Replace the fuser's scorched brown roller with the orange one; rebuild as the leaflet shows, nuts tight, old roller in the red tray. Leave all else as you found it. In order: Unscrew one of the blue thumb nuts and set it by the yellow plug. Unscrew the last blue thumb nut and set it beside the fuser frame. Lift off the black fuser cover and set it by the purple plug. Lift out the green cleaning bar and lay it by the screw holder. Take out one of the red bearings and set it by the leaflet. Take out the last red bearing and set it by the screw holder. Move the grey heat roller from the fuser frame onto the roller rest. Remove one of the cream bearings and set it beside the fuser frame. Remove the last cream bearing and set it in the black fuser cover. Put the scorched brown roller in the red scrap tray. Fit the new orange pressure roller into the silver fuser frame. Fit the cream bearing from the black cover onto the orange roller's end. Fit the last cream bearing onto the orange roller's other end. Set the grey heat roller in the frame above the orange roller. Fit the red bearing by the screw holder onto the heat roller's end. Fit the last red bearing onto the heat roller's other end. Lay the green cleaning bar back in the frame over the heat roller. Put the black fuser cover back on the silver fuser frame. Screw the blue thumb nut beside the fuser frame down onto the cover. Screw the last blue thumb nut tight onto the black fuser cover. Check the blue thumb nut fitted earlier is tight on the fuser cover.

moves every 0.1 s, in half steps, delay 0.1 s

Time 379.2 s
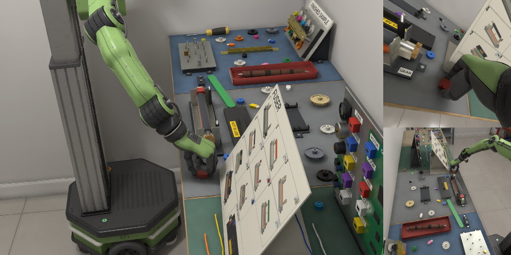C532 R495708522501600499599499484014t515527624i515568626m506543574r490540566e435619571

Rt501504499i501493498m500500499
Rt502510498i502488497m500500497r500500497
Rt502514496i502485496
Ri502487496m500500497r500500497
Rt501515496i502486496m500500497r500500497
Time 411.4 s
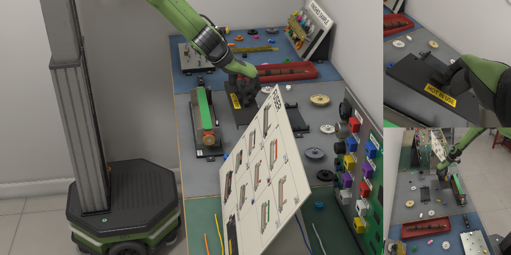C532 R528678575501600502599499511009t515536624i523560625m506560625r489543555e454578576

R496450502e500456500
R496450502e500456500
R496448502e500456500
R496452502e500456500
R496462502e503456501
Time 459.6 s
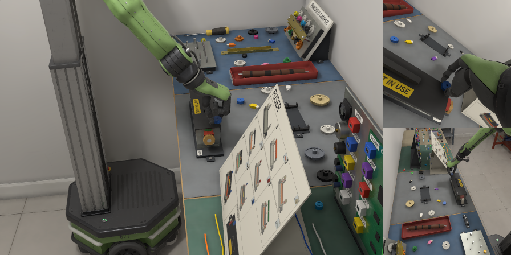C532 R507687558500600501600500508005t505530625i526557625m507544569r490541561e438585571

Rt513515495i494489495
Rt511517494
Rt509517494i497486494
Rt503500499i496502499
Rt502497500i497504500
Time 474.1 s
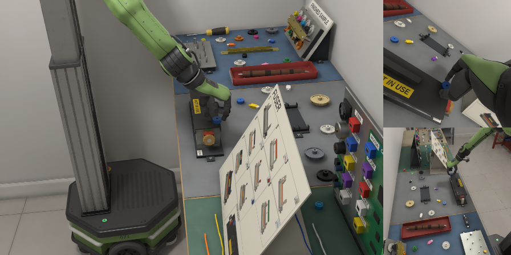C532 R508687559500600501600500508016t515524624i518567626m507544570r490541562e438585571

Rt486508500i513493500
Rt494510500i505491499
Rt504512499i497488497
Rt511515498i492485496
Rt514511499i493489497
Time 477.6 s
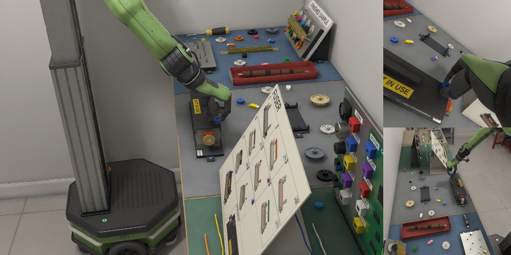C532 R508687558500600501600500508009t517528624i516562625m507544570r490541562e438585571

Rt498496500i500505500
Rt493498500i505503500
Rt487501500i511499500
Rt485506500i515494500
Rt488508500i512492500
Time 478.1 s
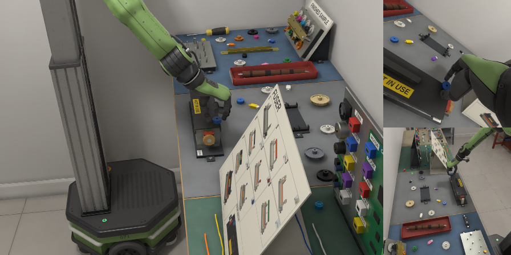C532 R508687558500600501600500508016t511525624i520567625m507544570r490541562e438585571

Rt497510500i504491499
Rt506513499i496488497
Rt512515498i492485496
Rt513511499i493490497
Rt513510498
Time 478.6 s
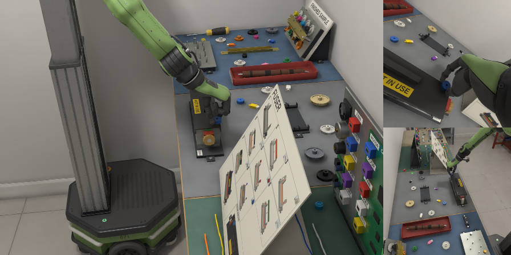C532 R507687558500600501600500508001t502533624i529555625m507544570r490541562e438585571

Rt513510498i494491496
Rt513512496i494491495
Rt513513496i494490495
Rt513515495i494489495
Rt512516495i495488495
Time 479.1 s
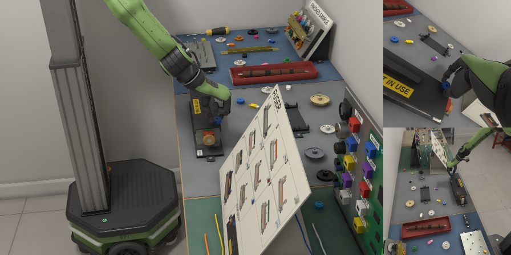C532 R507687558500600501600500508007t508529625i524559625m507544570r490541562e438585571

Ri496487495
Rt509517494
Rt503500499i497502500
Rt501497499i498504500
Rt501496500i499505500
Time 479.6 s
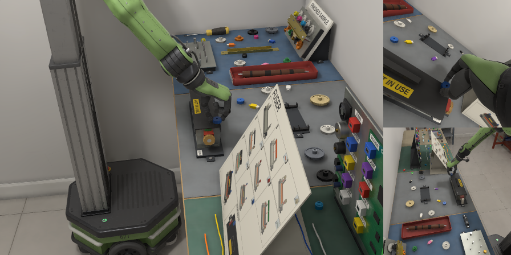C532 R508687558500600501600500508010t516528624i516562626m507544570r490541562e438585571

Rt497497500i503504500
Rt490500500i509501500
Rt485505500i514496500
Rt485508500i513492500
Rt493509499i507491499
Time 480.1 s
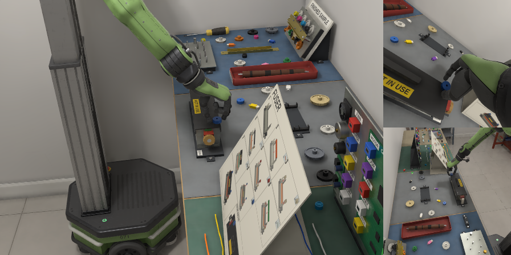C532 R508687558500600501600500508015t508525624i524566626m507544570r490541562e438585571

Rt503511499i499489498
Rt511514498i493486496
Rt512515498i492486495
Rt513510499i494491497
Rt513510498i494491496
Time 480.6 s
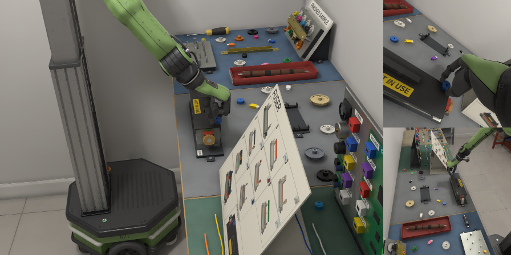C532 R507687558500600501600500508001t502533624i528555625m507544570r490541562e438585571

Rt514511498i494491496
Rt514512496i494490495
Ri493490495
Rt513515495
Rt512516495i495488495
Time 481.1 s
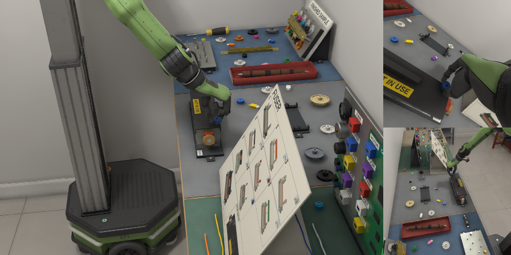C532 R507687558500600501600500508007t508529625i524559625m507544570r490541562e438585571

Ri497486495
Rt508517494i498486495
Rt503512496i499491496
Rt502502499i499500499
Rt501496500i499505500
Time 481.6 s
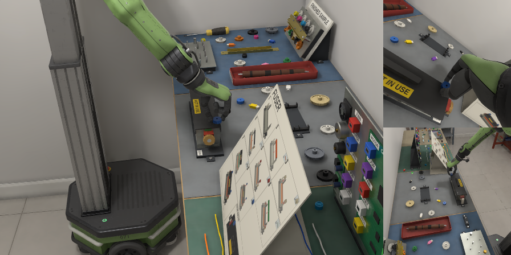C532 R508687558500600501600500508010t516528624i516562626m507544570r490541562e438585571

hold
Ri500503500
Rt499498500
Ri501501500
Rt500501500i499500500
Rt499501500i499501500m500500502r500499502
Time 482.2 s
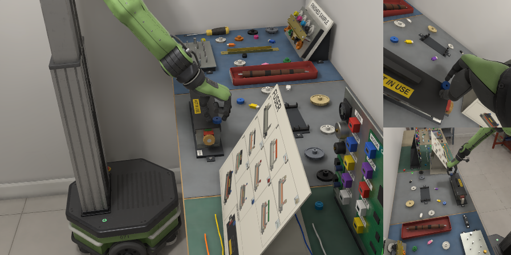C532 R508687558500600501600500508016t516524624i515567625m507544570r490541562e438585571

Ri499501500m499499504r500499504
hold
Rt499505500i500495500m499500503
Rt500505500
Ri501494500
Rt500499500i501494500
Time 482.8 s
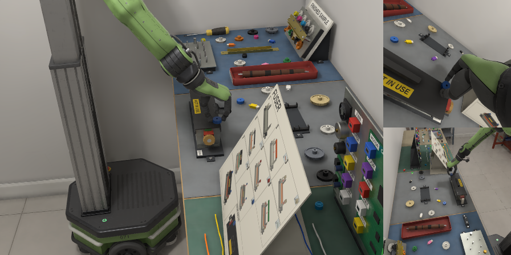C532 R507687558500600501600500508012t515527625i515565626m506543574r490540566e438585571

Rt501505499i501494499
Rt501511497i501490496m500500497r500500497
Rt501516496i502486495
Rm500500497r500500497
Rt501515496m500500497r500500497
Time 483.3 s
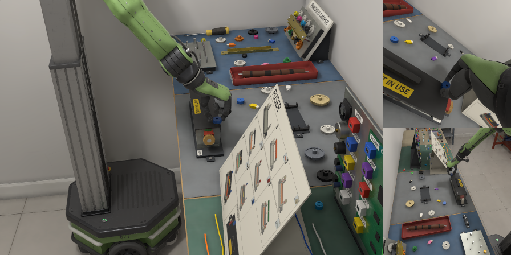C532 R508687558500600501600500508010t515528624i515563625m506544572r490540563e438585571

Rm500500497
Rm500500497r500500497
hold
Rm500500497r500501497
hold
hold
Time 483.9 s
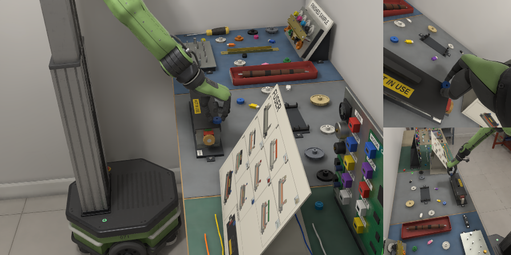C532 R507687558500600501600500508009t515529624i516563625m506544568r490541559e438585571

Rm500500497r500501498
hold
hold
Rm500501499r500501499
hold
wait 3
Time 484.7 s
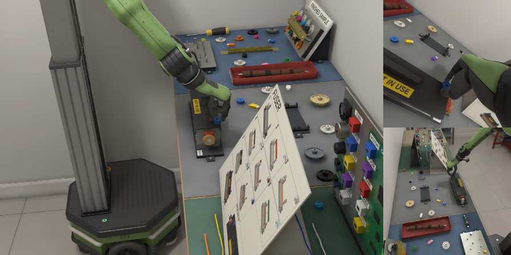C532 R507687558500600501600500508010t515529624i516563625m506545563r490543555e438585571

Rt501508498i501493498m500500501r500500501
Rt500496500i500504500m500500502r500499502
Rt498495500i501505500m500500503r500499503
Rt493497500i506503500m500500503
Rt488502500i512498500r500500502
Rt486506500i514494500m500500502
Rt490508500i509492500r500500502
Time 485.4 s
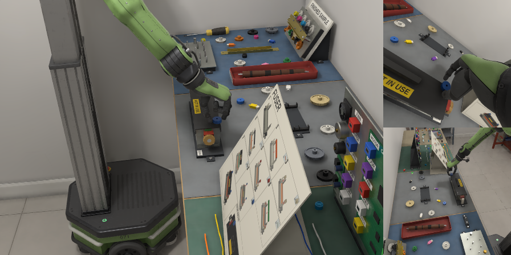C532 R508687558500600501600500508014t506526624i524566626m506545567r490542559e438585571

Rt499510500i502491499m500500502
Rt508513499i495487497
Rt512516498i492485495
Rt514511499i494490497
Rt513510498i494491496
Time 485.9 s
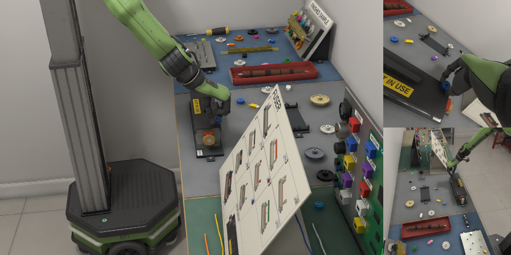C532 R507687558500600501600500508002t502533625i528555625m506545569r490542560e438585571

Rt513511498m500500501
Rt513512497i494490495r500499501
Rt513514496i494490495
Rt514515495i494489495
Ri495488495
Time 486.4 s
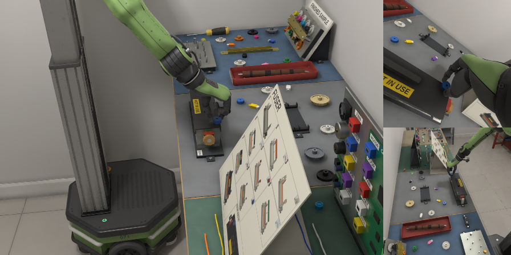C532 R507687559500600501600500508008t507530625i522560625m506545570r490541561e438585571

Rt512517494
Ri498486495
Rt505500499i497502500
Rt504497499i498505500
Rt503496500i499505500
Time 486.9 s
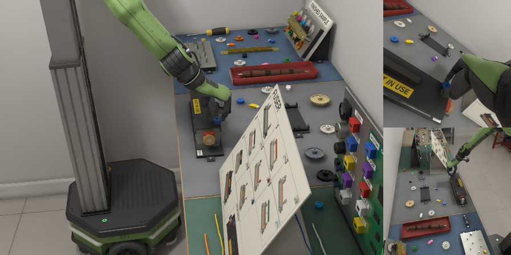C532 R508687558500600501600500508012t514527625i515563626m506545570r490541561e438585571

Rt497498500i503504500
Rt489501500i510500500
Rt484505500i514495500
Rt486508500i513493500
Rt494509500i505491499
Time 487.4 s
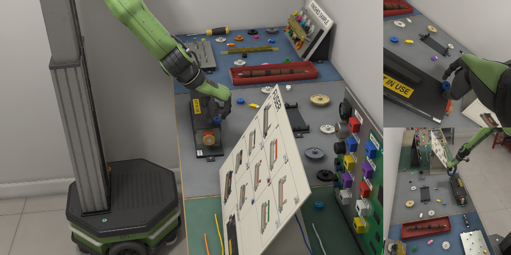C532 R508687558500600501600500508012t504527624i527564626m506545570r490541561e438585571

Rt504512499i497488497
Rt511515498i492485496
Rt514511499
Ri495491497
Rt514510498i495491496
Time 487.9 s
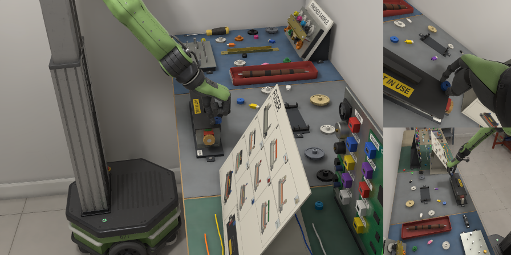C532 R507687558500600501600500508002t502533625i527556625m506545570r490541561e438585571

Rt514511497i494491495
Rt514512496i494491495
Rt515514496i494490495
Rt515515495i495489495
Rt515516495i496488495
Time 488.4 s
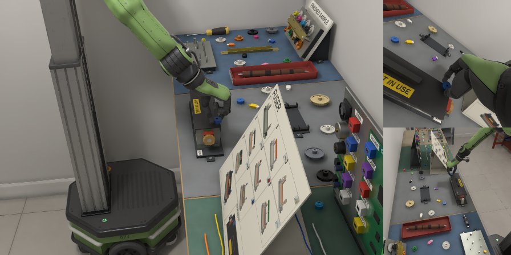C532 R507687559500600501600500508007t505530624i522559625m506545570r490541561e438585571

hold
Rt509500500i496503500
Rt508498500i497506500
Rt507496500i497507500
Rt499497500i500504500
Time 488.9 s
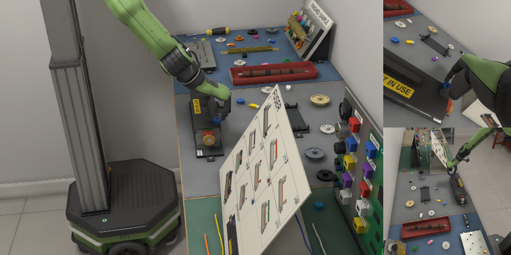C532 R508687559500600501600500508013t516527624i516564625m506545570r490541561e438585571

Rt492499500i507501500
Rt486504500i513497500
Rt485507500i514493500
Rt491509500i509492500
Rt500511500i500490499
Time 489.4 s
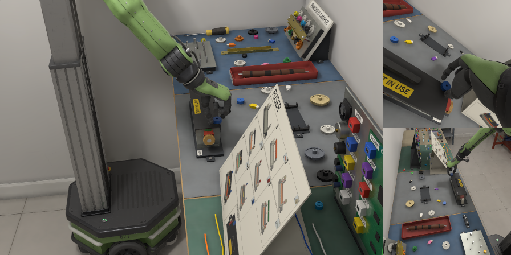C532 R508687558500600501600500508010t501529625i529563625m506545570r490541561e438585571

Rt509514499i494486497
Rt512515497i492485495
Rt513510499i494491497
Rt513510498i494491496
Rt514511498
Rt514512497i494491495
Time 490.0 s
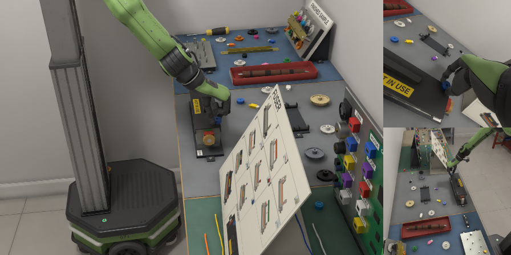C532 R507687558500600501600500508003t502532625i526556625m506545570r490541561e438585571

Rt515513496i494490495
Rt516513496i494490495
Rt517514495i495489495
hold
Rt517516496i498488496
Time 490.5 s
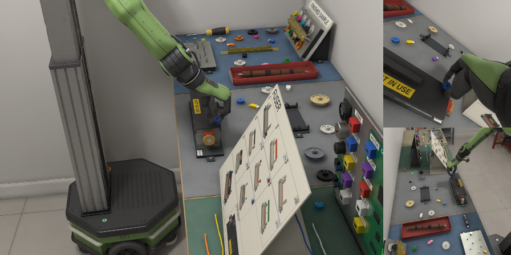C532 R507687559500600501600500509007t504530624i519559625m506545570r490541561e438585571

Rt511499501i496505501
Rt509496500i496508500
Rt503495500
Rt495497500i504504500
Rt488501500i511499500
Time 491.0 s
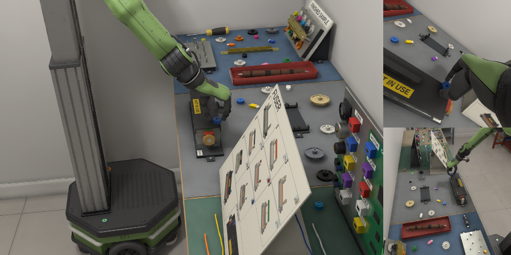C532 R508687558500600501600500508015t516525624i515566625m506545570r490541561e438585571

Rt484506500i515495500
Rt488508500i512492500
Rt496510500i504491499
Rt506513499i496488497
Rt512515498i492485496
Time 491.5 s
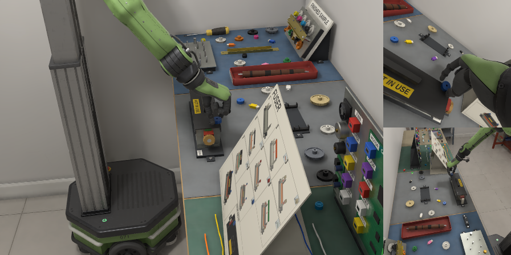C532 R507687558500600501600500508004t500532625i530558625m506545570r490541561e438585571

Rt514511499i494490497
Ri494491497
Rt513510498i494491496
Rt514511497i494491495
Rt515513496i494490495
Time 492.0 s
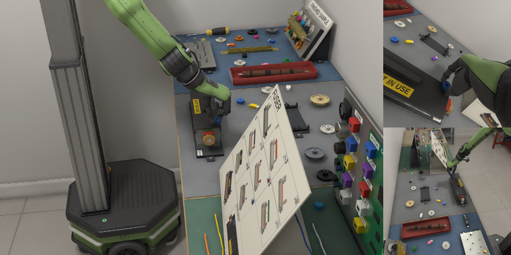C532 R507687559500600501600500508004t502532625i525556625m506545570r490541561e438585571

Rt516513496
Rt517514496i495490496
Ri496489496
Rt515517495
R502500492497502499500t506515495i498491496
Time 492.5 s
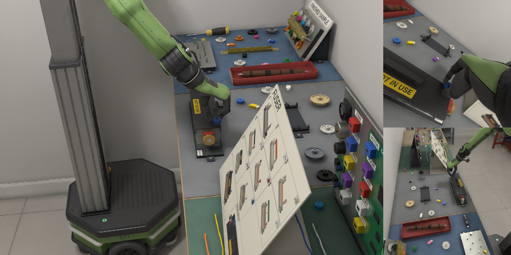C532 R507687560500600502600500509006t514531624i518557625m506545570r490541561e438585571

R502500487t500504498i498499499
Rt498492501i498509501
Rt498490501i498511501
hold
Rt497495500
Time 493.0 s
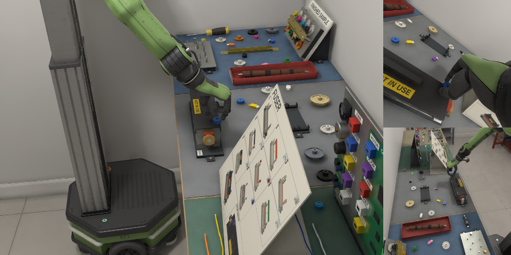C532 R507687559500600500600500508013t518527624i515565625m506545570r490541561e438585571

Ri500502500
Rt498499500
Rt500501500m500500501
Rt499501500m500500502r500499503
Ri500501500r500499505
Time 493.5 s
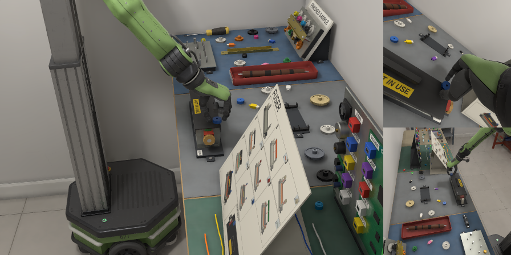C532 R507687558500600500600500508017t516525624i515568625m506545570r490541561e438585571

R500498500t500499500i500502500m500500502
R502484499511494503500t500499500m500500502
R504466500519488506500t500496500i500503500
R516468512515492503500
R527482529m500499501
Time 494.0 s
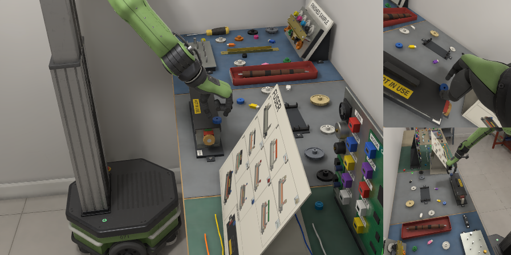C532 R508683559498600509599501513020t515523624i515571625m506545573r490540566e440584572

R538492554498502496500
R547492575493504495500m500499501
R545488587493504495500
R539482593494502494500
R531478595496502493500
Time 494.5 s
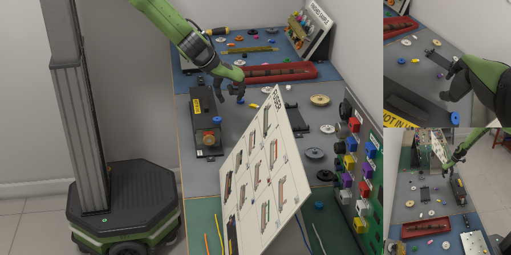C532 R519680577501600506599498511022t515521624i515572625m506543574r490540566e446579573

R526474598495504491500
R520468596496504493500
R517462595497502495500
R515458594497502495500
R513458591
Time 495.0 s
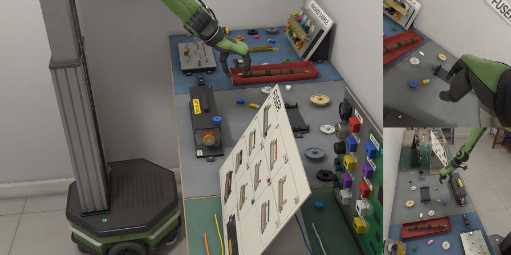C532 R526671602507600502599493509022t515521624i515572625m506543574r490540566e455570577

R513462582500500500500
R513470570502498504500
R510482544
hold
hold
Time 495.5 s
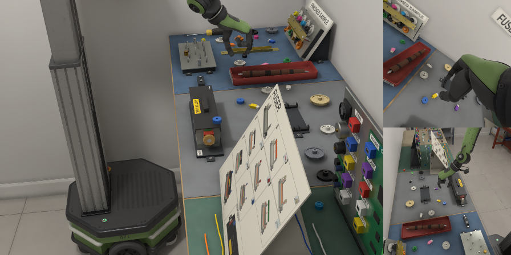C532 R529663620506600502599494509022t515521624i515572625m506543574r490540566e469557588

hold
hold
hold
R501502502
R500510500e500512500
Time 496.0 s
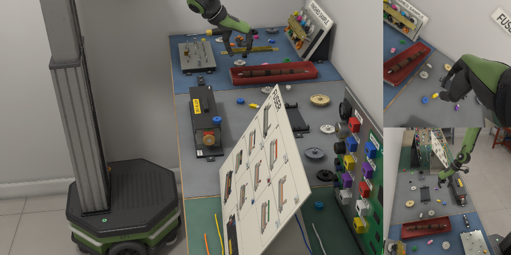C532 R529664620506600502599494509022t515521624i515572625m506543574r490540566e469557588

R500524500e501522502
R500536500e501536502
R501546502e506540506
R501554502e512542509
R501556502e513542511
